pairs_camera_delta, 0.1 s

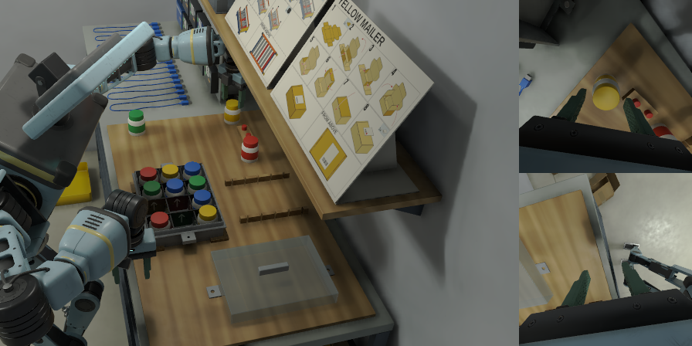R -296 237 1404, -8 78 62, -96 12 -27, 57. L -92 -253 2099, -7 78 62, 73 46 -50, 68. Base. Camera 1208, 8 -78 -62

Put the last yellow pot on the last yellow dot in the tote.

R: position x=+0 y=+0 z=+0 | L: position x=-1 y=+7 z=+5 | base forward=+0 left=+0 turn_left=+0.0
